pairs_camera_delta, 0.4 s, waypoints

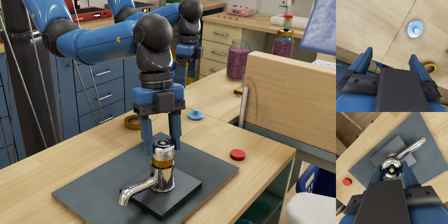R -12 69 684, 8 97 22, -92 15 -35, 49. L 62 -110 1110, -3 89 45, -38 40 -83, 94. Base. Camera 499, 3 -89 -45

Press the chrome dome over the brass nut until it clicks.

R: position x=+0 y=+3 z=+2 grip=-10 | L: position x=+0 y=+0 z=+0 | base forward=+0 left=+0 turn_left=+0.0
